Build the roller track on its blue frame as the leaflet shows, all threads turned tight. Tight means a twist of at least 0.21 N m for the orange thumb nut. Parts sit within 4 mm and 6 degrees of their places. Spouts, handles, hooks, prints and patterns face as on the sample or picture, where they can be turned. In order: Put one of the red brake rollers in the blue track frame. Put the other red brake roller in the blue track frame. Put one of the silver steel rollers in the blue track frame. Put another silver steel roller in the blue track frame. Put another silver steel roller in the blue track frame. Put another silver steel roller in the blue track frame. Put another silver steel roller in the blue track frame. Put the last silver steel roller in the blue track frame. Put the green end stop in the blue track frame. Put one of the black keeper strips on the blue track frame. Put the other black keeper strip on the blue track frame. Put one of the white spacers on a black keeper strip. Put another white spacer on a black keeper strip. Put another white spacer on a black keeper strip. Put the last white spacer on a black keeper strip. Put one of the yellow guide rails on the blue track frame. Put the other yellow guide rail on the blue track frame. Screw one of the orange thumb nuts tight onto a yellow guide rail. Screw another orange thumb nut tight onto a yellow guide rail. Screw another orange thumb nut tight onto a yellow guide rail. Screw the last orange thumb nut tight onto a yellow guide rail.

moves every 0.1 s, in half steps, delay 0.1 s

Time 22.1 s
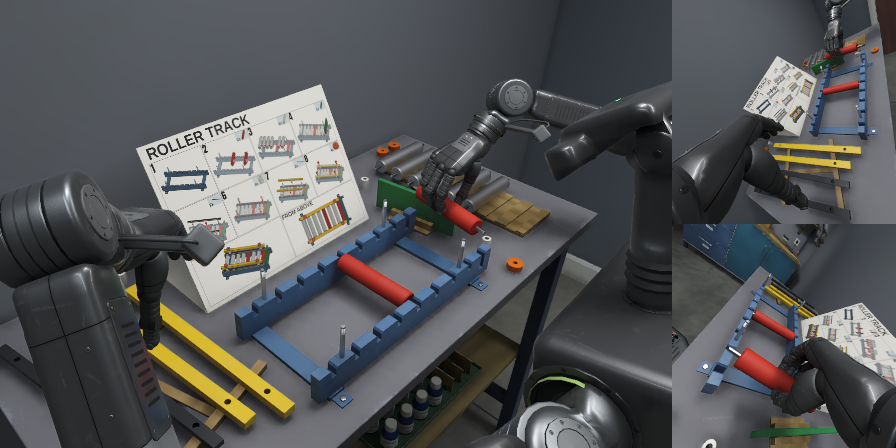C534 R556644477489599493421486441029t515525624i521569625m504569626r487568622l473566609e656617491 L459601365501598517493518402096t515512623i521394624m504394625r487393622l472396602e485614292

R457526455498472498500
R470524468498484500500
R487516485500494500500
hold
R502500498
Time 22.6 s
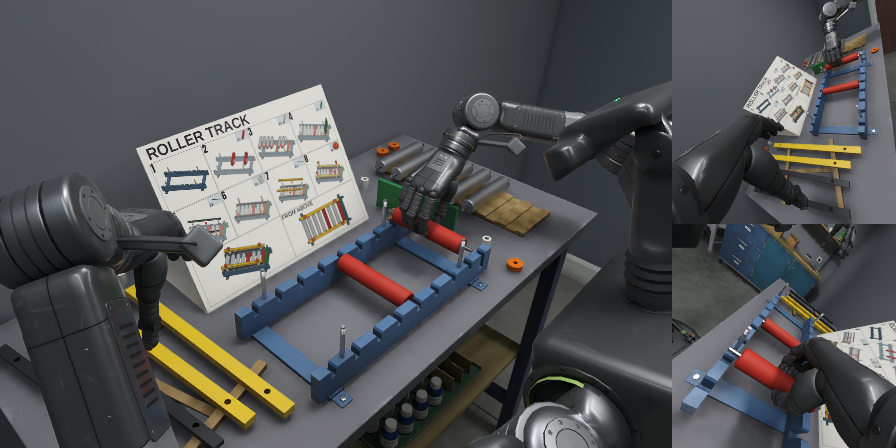C534 R548650469492599491431488428029t515525624i521569625m504569626r487568622l473566609e642618493 L459602365501598518493518402096t515512623i521394624m504394625r487393622l472396602e485614292

hold
hold
R502502500
R502510500
R502520498502500502500
R504528498
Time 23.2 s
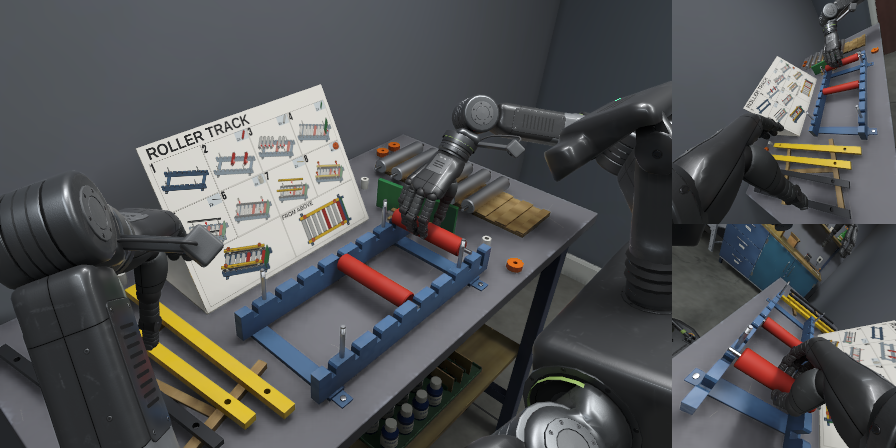C534 R547651469492599491431488428029t515525624i521569625m504569626r487568622l473566609e642619493 L459602365501598518493518402096t515512623i521394624m504394625r487393622l472396602e485614292

R504528498e504506500
R504526500e502504500
R502518500
R502514500t499516496i500492498m500494498r500498500
Rt500506499i500497500m500498500r500499500
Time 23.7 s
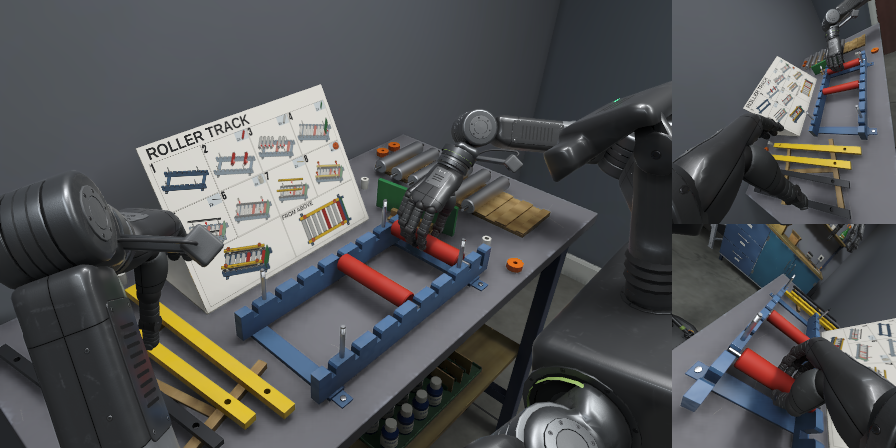C534 R548657469491599492431488428029t515525624i521569625m504569626r487568622l473566609e643620493 L459601365501598518493518402096t515512623i521394624m504394625r487393622l472396602e485614292

Rt500499500i500501500m500501500r500501500l500501500
Rt500499500i500501500m500501500r500501500l500502500
Rt500499500i500502500m500502500r500502500l500503500
Rt500498500i500502500m500503500r500503500l500503500
Ri500502500
hold
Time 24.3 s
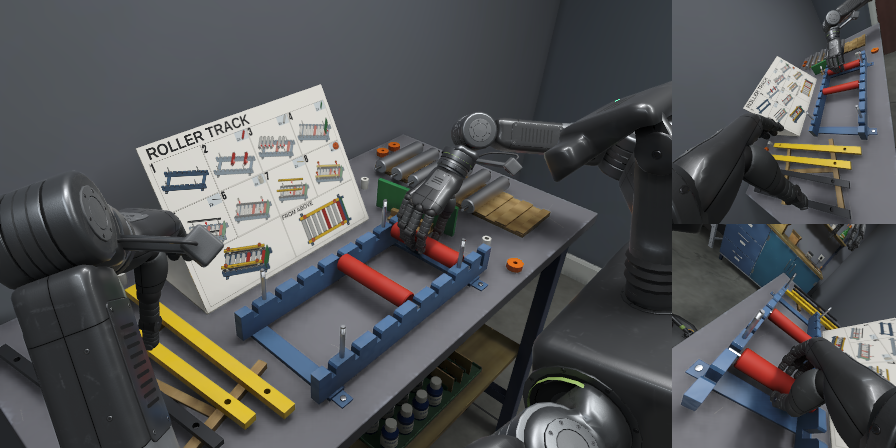C534 R548658469491599492431488428034t515523625i521571625m504572626r487571622l473569609e643621493 L459602365501598518493518402096t515512623i521394624m504394625r487393622l472396602e485614292

Rt500499500i500500499l500506500
Ri500499500
Ri500500501m500499499l500504500
R504496498i500500501
hold
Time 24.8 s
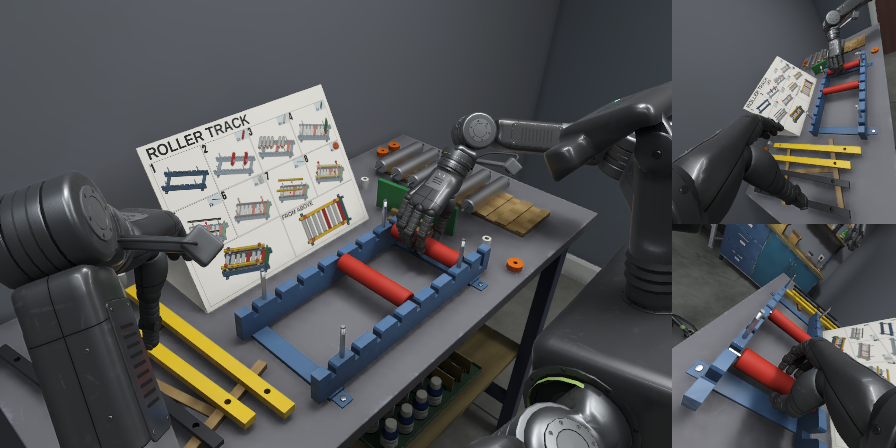C534 R548658469491599492431488428036t515521624i521572626m504573625r487573622l473575609e643621493 L459602365501598518493518402096t515512623i521394624m504394625r487393622l472396602e485614292

hold
R502498500
hold
R502494500
R502488500
R504470502500502500500t500499500i500501499m500501500r500501500l500501500
R506452504500508502500
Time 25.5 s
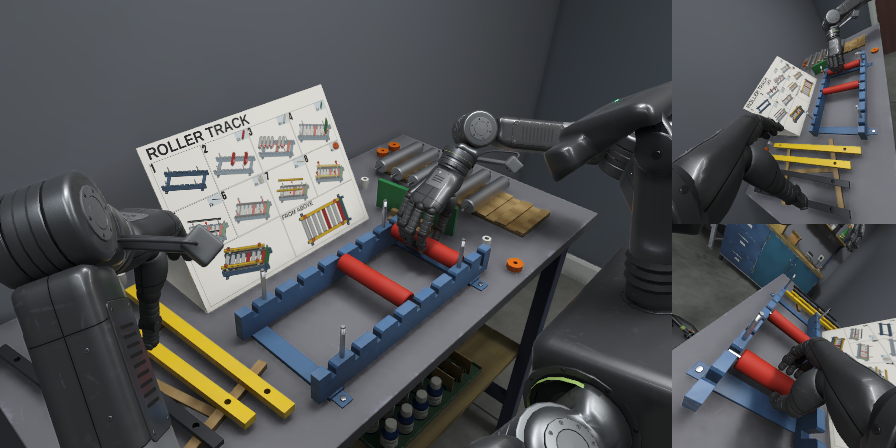C534 R548657469491599492431488428036t515521624i521572626m504572625r487573622l473575609e643620493 L459602365501598518493518402096t515512623i521394624m504394625r487393622l472396602e485614292

R515440517500520502500i500501500
R528444534500532504500
R539456548500538504500
R545470555500540504500e571492482
R545482555500542504500
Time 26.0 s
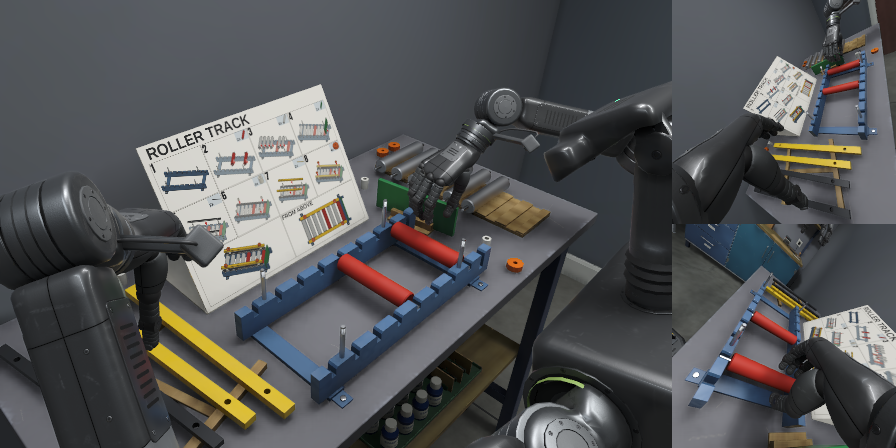C534 R553645476487599494418486445038t515520624i521573626m504573625r487573622l473576609e651618492 L459601365501598518493518402096t515512623i521394624m504394625r487393622l472396602e485614292

R543490553500542504500
R541494553500542504500
R539494552500540504500
R539496550500540504500
R539498548500542504500
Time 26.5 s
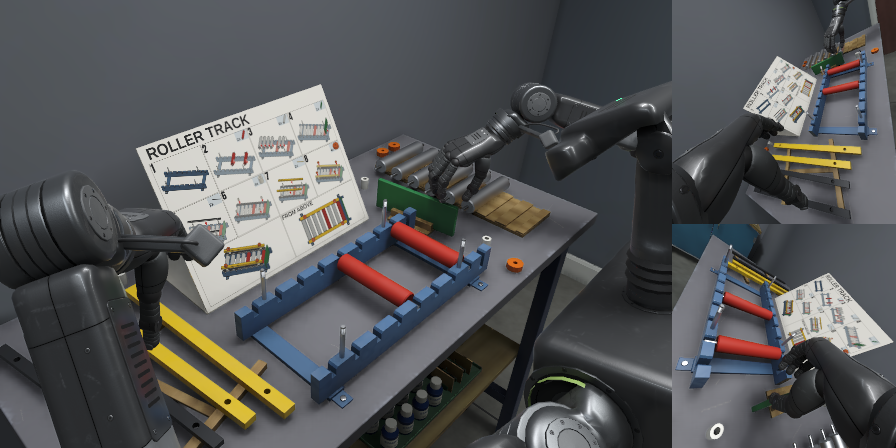C534 R562644489483598499404483476038t515520624i521573626m504573625r487573622l473576609e666618487 L459601365501598518493518402096t515512623i521394624m504394625r487393622l472396602e485614292

R539500548500542504500
R537500548500542504500
R537502546500540504500
R539502548502542504500
R539504548502542504500
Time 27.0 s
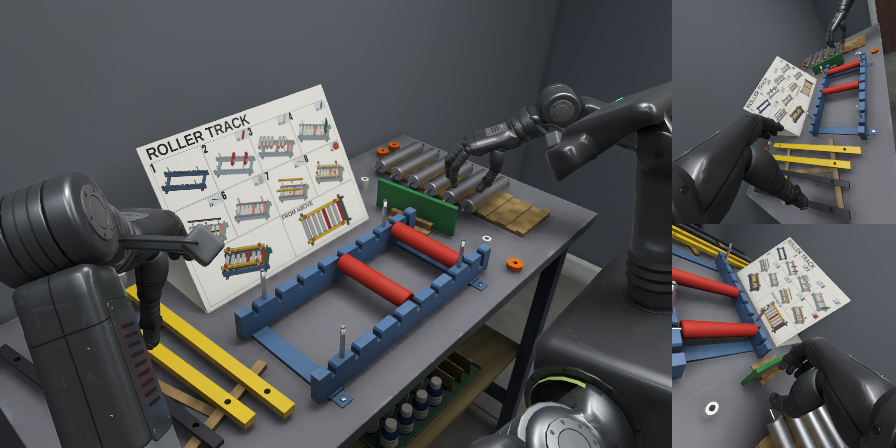C534 R572644502480598506403479513038t515520624i521573626m504573625r487573622l473576609e679622480 L459601365501598518493518402096t515512623i521394624m504394625r487393622l472396602e485614292

R539504548500542504500
R539508548500540504500
R539508550500540504500
R541512553500540504500
R541514554500542504500
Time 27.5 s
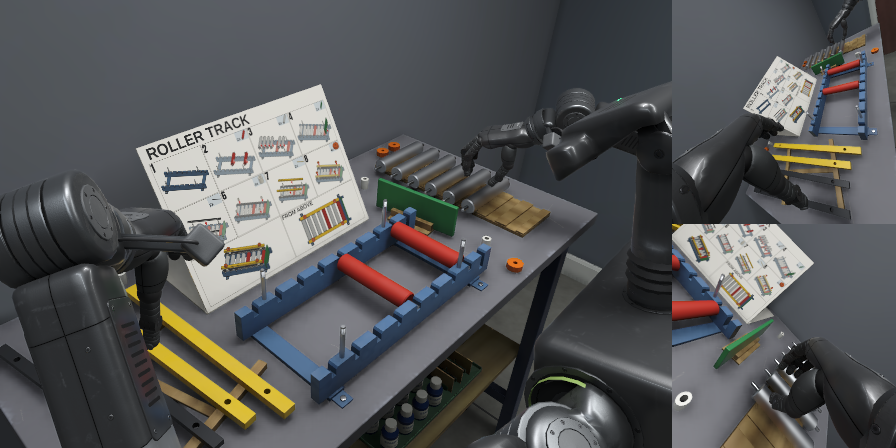C534 R580646514479597512413476542038t515520624i521573626m504573625r487573622l473576609e684624476 L459601365501598517493518402096t515512623i521394624m504394625r487393622l472396602e485614292

R543522555500540504500
R539530550502536502500
R532534540502528502500
R519534523500518502500
R509524511
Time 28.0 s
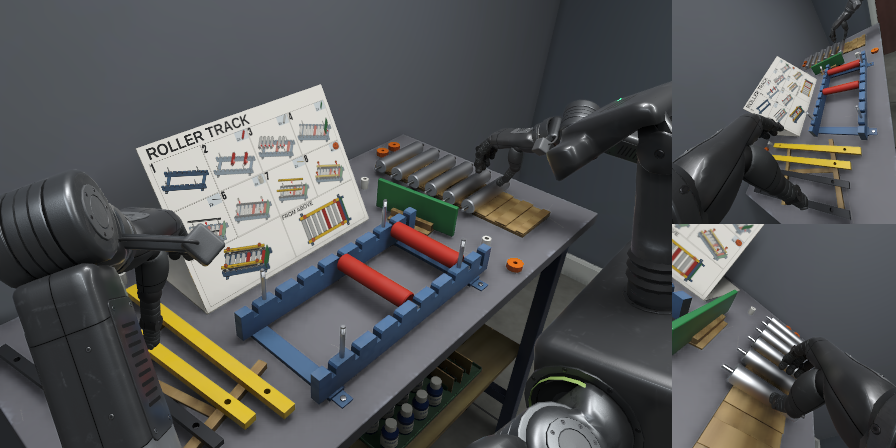C534 R589653526481597518429474566038t515520624i521573626m504573625r487573622l473576609e688625473 L459601365501598517493518402096t515512623i521394624m504394625r487393622l472396602e485614292

hold
hold
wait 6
R500502500
R500510500
R500522498
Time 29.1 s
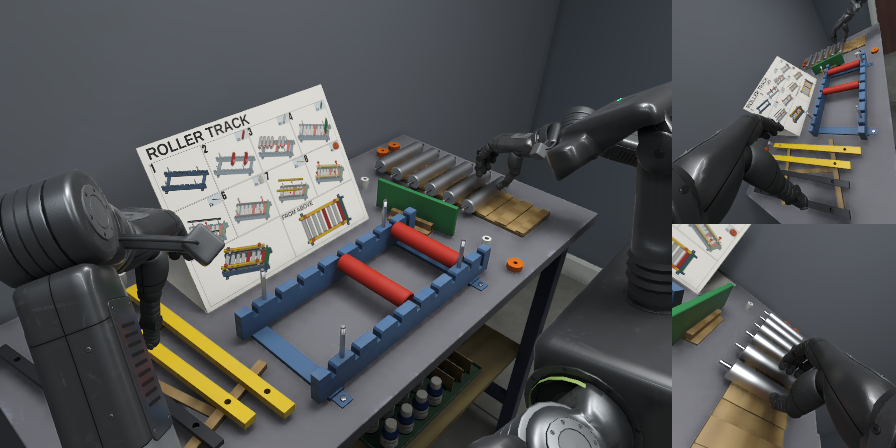C534 R590656527481597518430474567038t515520624i521573626m504573625r487573622l473576609e688625472 L459601365501598517493518402096t515512623i521394624m504394625r487393622l472396602e485614292

R500530498500502498500
R500534498
R500530498
R502524498
R502514500t500503500i500496500m500498500r500496500l500498500
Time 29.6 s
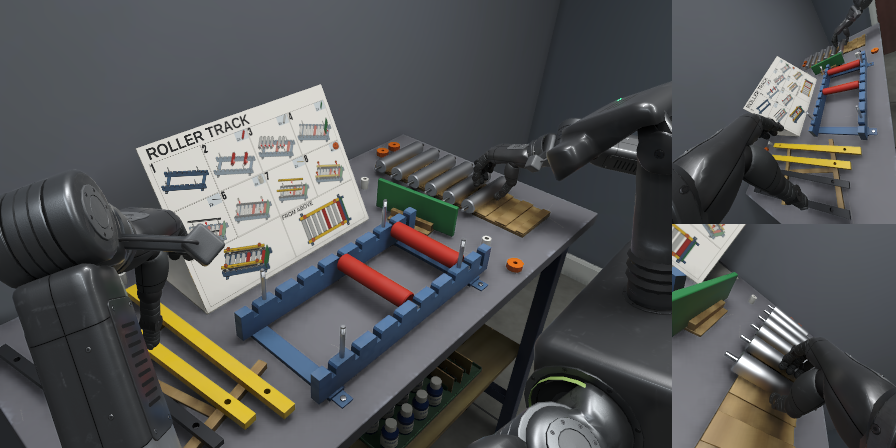C534 R589662526482597518431475568038t515520624i521573626m504573625r487573622l473576609e688625472 L459601365501598517493518402096t515512623i521394624m504394625r487393622l472396602e485614292

R500506500t500506500i500494500m500495500r500494500l500496500
R500500498i500494500r500494500l500496500
Rt500502500i500499500m500495500r500494500l500495500
R502500500t500504499i500497499m500499500r500498499l500493500
Rt501513497i500492498m501498499r501497499
